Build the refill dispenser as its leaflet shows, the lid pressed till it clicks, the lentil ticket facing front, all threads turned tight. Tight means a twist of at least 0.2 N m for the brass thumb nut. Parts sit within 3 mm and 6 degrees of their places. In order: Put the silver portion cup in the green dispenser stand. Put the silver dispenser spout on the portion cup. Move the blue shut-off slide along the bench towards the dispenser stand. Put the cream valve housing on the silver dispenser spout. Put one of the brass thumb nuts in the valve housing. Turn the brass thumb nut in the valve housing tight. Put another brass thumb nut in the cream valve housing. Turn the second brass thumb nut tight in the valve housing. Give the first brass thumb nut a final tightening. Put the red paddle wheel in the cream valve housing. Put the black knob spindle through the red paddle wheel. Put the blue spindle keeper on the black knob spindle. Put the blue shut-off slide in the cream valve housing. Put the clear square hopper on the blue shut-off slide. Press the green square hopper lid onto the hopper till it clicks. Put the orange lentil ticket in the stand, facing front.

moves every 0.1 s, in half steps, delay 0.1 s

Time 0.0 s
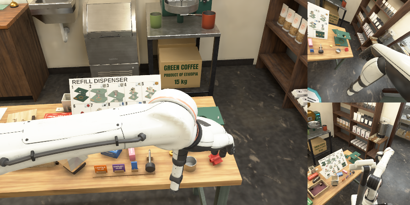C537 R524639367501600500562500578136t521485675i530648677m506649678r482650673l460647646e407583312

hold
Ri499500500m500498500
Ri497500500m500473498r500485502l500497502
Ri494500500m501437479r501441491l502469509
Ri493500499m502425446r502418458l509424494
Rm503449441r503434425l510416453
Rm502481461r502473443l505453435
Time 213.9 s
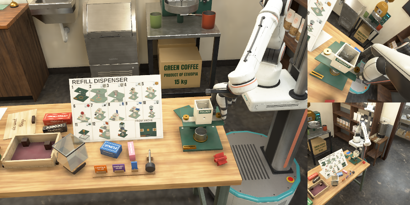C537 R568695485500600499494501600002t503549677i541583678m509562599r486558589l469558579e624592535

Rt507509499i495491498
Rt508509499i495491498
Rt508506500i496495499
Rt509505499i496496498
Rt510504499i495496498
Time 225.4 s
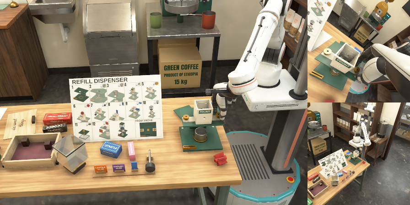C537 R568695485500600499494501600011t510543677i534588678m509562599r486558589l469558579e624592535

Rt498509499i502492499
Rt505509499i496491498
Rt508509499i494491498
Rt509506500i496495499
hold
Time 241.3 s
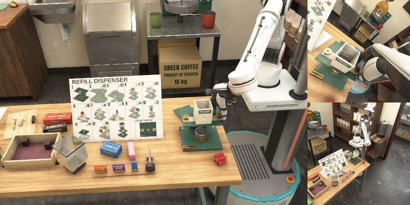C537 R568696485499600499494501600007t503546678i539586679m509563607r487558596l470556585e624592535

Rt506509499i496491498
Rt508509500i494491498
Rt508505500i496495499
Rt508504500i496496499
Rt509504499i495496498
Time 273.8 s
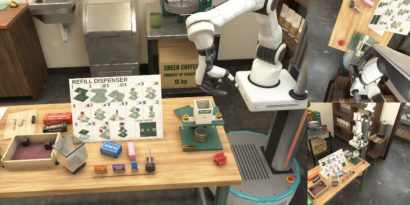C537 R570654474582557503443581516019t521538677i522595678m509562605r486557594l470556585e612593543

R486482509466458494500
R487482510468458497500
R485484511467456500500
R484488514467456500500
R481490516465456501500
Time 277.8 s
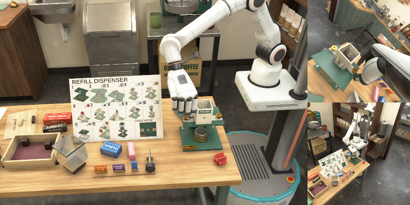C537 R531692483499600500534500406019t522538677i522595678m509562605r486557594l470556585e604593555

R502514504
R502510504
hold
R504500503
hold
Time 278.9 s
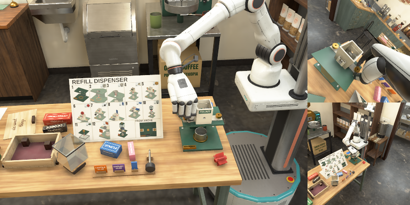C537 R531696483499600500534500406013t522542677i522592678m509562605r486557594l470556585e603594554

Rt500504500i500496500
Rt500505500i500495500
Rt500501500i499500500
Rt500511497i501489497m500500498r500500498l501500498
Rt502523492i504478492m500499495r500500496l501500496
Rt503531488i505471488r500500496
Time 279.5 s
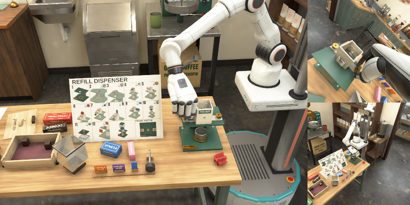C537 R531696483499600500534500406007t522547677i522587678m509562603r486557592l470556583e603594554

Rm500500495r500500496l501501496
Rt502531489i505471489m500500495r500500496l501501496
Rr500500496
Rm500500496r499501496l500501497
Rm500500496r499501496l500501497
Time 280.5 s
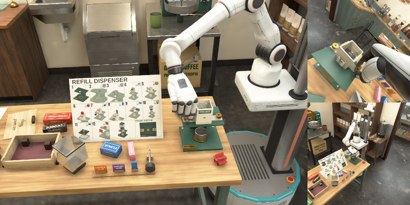C537 R531696483499600500534500406007t522547677i522586678m510563590r486559580l469559573e603594554

hold
R503496501500510500500m499501500r499502499
R504496503500520500500
R504496503500522500500
R503496501499522503500
R501496502499522503500
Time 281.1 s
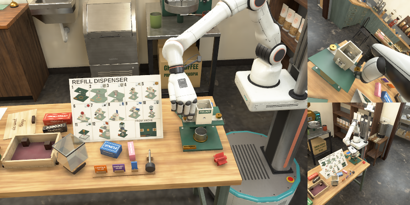C537 R532696483500600500521500402007t519547676i522586678m509564589r486561580l469559572e606591556

R501496502500524500500t507531489
R501496502500524500500
R501496502499522503500
R501496502499522503500
R501496502499524503500t511531489i504472489
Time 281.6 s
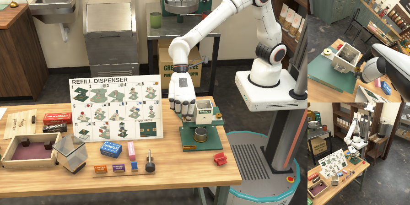C537 R532696483500600500500500400007t516547676i523586678m509564589r486561580l469559572e612588558

R499496503501524502500
R499496503501524502500t514532489
R499496503499518503500
R497496504499512503500
R497496504501510502500t517532489i504473490
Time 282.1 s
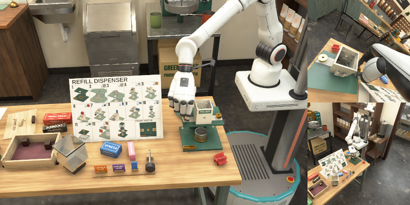C537 R532696483500600500482500402006t513547676i523585678m509564589r486561580l469559572e616586560

R497496504501510502500
R497496504501510502500t518532488
R499496503501510502500
R499496503501510502500t519532488
R499496503500510500500
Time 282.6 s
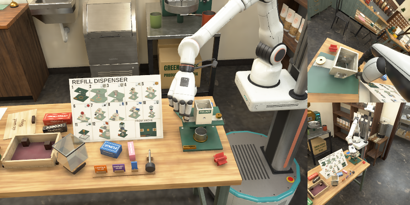C537 R532696483499600500475500403006t514547676i525585678m509564589r486561580l469559572e617586560

R501498502500498500500t520532488
hold
Rt521533488
hold
hold
Rt515525492i501480493
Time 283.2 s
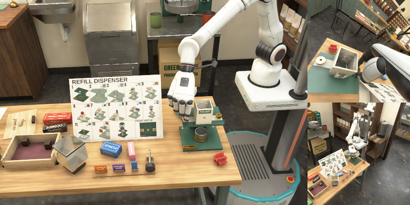C537 R532696483500600500476500403007t515546676i525586678m509564589r486561580l469559572e617586560

Rt506509498i500493498
Rt500499500i500501500
Rt501499500i500501500
Rt502499500i500502500
Rt502498500i500502500
Rt502494500i499506500m500499502r500499502l500499502
Rt505490500i498511500m500499508r501496504
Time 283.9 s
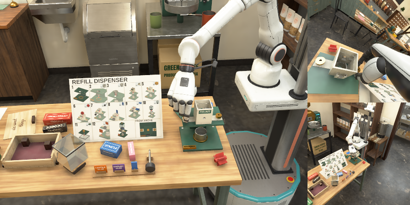C537 R532696483500600500475500403012t515543676i525588678m509564589r486561580l469559572e617586560

Rt505493500i498508500m500497510r500498508l501497507
Rt504497500i498503500m500499510r500499506l501499504
Rt502501500m500500507r500500504l502497505
Rm500500503r500500503l501498504
Rm500501503r500500503
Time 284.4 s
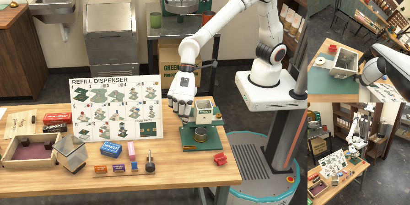C537 R532696483500600500475500403023t521535676i522598678m509561602r486557588l470556579e617586560

Rr500500503l500500502
Rr500500503l500500502
R502494504t500502500i499497500m500500501r500500503l500501502
R504472503t500508500i499492500
R503448501t500511500i500488500
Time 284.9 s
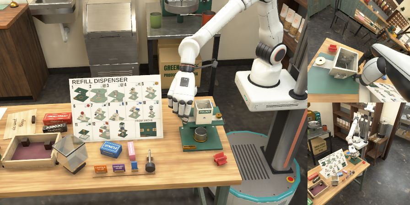C537 R532695483500600500475500403021t521537676i521596678m509562605r486557593l469555584e618585560

R499434498t500502500i500496499
R496432495t501511497i502487496m500500497r500500497l501500498
R490434489t500502500i500497500m499500500r499500500l501500500
R487436482m500500501r500500501
R485436474502498499500t500499502
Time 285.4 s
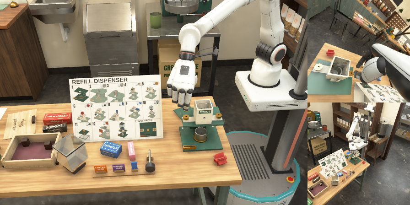C537 R530678481499600500475500403003t521548676i522583677m509562604r486557593l470555584e621584561

R484428466502496499500t501509497i502491497m500500498r500500498l500500499
R484418448504492498500t500501500i500499500m499500500r500499500l500500501
R488418428508486498500m500500501r500500501l500500501
R501448409514478498500i499505502r500500501
R517484395519472498500
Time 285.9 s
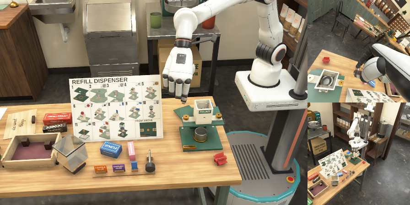C537 R527658466500600505483505402003t521549676i522583678m509562605r486557594l470555585e612590551

R534530398519470498500
R546564410520470500500
R556588427518472500500
R562596438516474501500
R565600454514476502500
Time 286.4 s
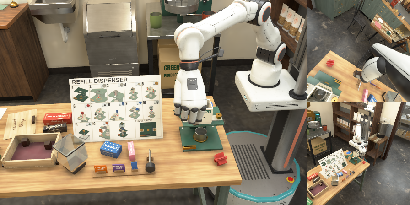C537 R537672443497597524509525404004t521548677i522585678m509562606r486557594l470555585e604604531

R569604463514476502500
R572602475512480503500
R575598487511482504500
R576586502508486503500
R573572514505490502500
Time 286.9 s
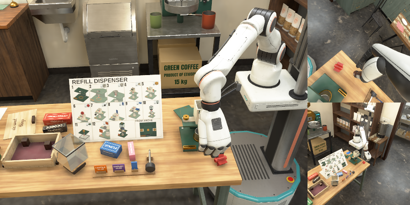C537 R556700436489592536527538412004t521548677i522585678m509562606r486557594l470555585e610607522

R559546523503494501500
R546526527501496502500
R530512521500498500500
R518504514
R507500506
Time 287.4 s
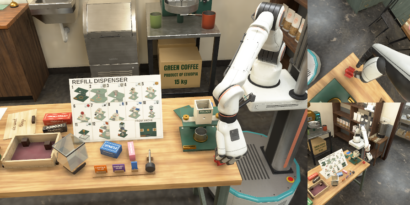C537 R568710441486591538530541414004t521548677i522585678m509562606r486557594l470555585e615602525

hold
hold
hold
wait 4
R501500502
hold
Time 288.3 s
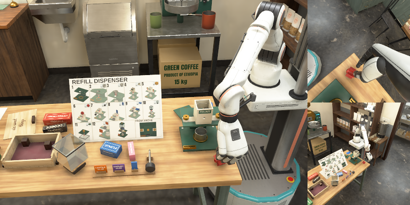C537 R569711441486591538530541414004t521548677i522585678m509562606r486557594l470555585e615602525

hold
hold
R499516507500498500500
R499532512
R498538514500498500500
R496532515
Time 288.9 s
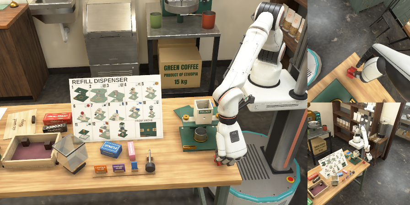C537 R568715442486591539531541414004t521548677i522585678m509562606r486557594l470555585e614603524

R498526514
R498516510
R500506504
Rt500502500
hold
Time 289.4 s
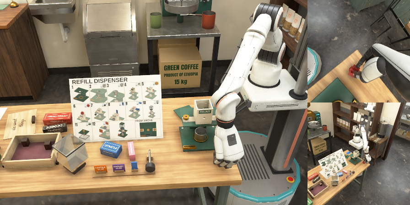C537 R568720444486591538532541414006t521546677i522584678m509562606r486557594l470555585e613604524

Rt500503500
Rt500504499
R502500504
R502498504t500505499i499501500
Rt500504499
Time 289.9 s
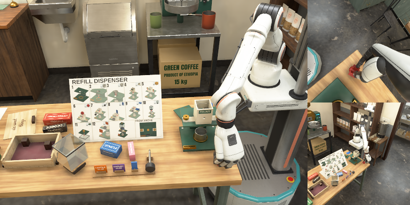C537 R568720444485591539532541415004t521548677i522584678m509562606r486557594l470555585e613604524

hold
hold
Rt500501500i501494500
hold
Rt500501500i501494500
hold
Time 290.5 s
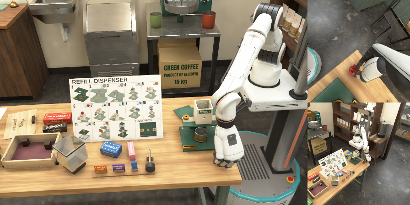C537 R568720444486591538532541414002t521548677i523580679m509562606r486557594l470555585e613604525

Rt501507498i501494498m500500498r500500499l500500499
Rt501508498i501494498m500500496r500501496l501501497
Rt501509498i501494498m500499495r500500496l501501496
R501498502t501510497i501494497m500500495r500500496l501501496
Rt501511497i501493497m500500495r500500496l500500497
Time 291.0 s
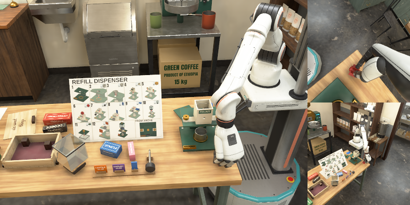C537 R567720444486591538532541414000t521549677i524575677m509562600r486557589l470557581e613604525

Rt502511497i501493498m500500496r500501496l500500497
Ri501493498m500500496r500501496l500501497
Rt501508498i501492497m500501496l500501497
Rt501510497i501491496m500501497r499501497l500501497
Rt501511497i501490497m500501497r499501497l500501497
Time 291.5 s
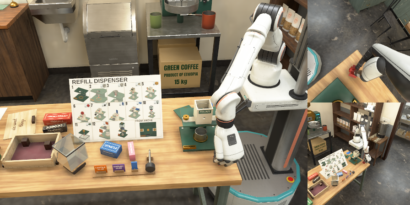C537 R567720444486591538532541414000t521554676i524573677m509563594r486558584l469558576e613604525

Rt502512496i502489496m500501497
Rm500501497r500502498l500501498
hold
hold
R501474502i502488496m500500499r500501498
R502446504
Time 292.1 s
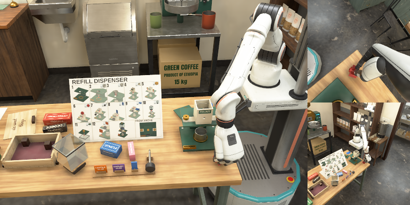C537 R568720444486591538532541414000t521554676i524573677m509564590r486560581l469559573e614603525

R500414504498502501500
R497394508500506500500
R494376511497512499500
R491372518496520497500
R488370526494530496500
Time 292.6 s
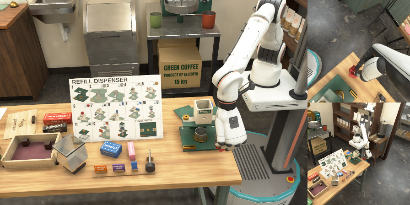C537 R567693446488592537526539412000t521554676i524572677m509564589r486561579l469559572e618595534

R484378532492538497500
R481390540488548499500
R482408542488552499500
R481428540487552501500
R483442539488554503500
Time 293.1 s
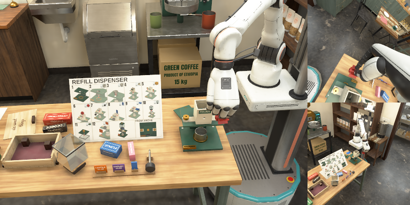C537 R563665455504596528488528405000t521554676i524572677m509564589r486561579l469559572e626585550

R484454541489552505500
R486462540488552508500
R486470542488552508500
R486476542489552510500
R486482540492552511500
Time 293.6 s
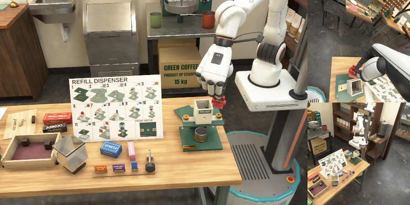C537 R558654465510599512442515420000t521554676i524572677m509564589r486561579l469559572e638580565

R487488539493552512500
R487494539493552514500
R488498541494550516500
R486506542496550515500
R487516544499550516500
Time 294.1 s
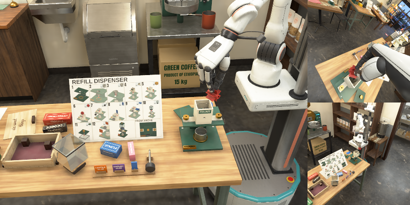C537 R554652473503600500412503453000t521554676i524572677m509564589r486561579l469559572e645579573

R487524539501544515500
R487528535500536513500
R489536529501528511500
R493540523503520507500
R496532515504510505500
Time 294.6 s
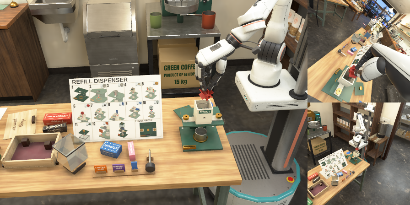C537 R550660483491600498401491491000t521554676i524572677m509564589r486561579l469559572e647579575

R499520507
R502508504
hold
hold
hold
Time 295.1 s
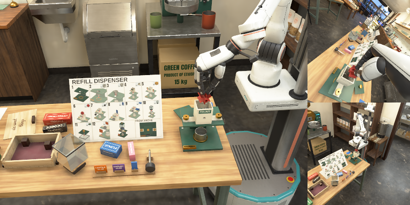C537 R549664484489599500401489494000t521554676i524572677m509564589r486561579l469559572e647579574

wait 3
R501506502498506501500
R501516502496512500500
R501522502496514500500
R501522502496514500500
R501520502496512500500
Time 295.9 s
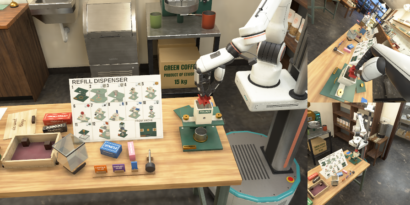C537 R549668484489599498401489503000t521554676i524572677m509564589r486561579l469559572e645579572

R501518502497512499500
R501512502498508501500
R501504502498504501500
R502500504t502512497i502488495
hold
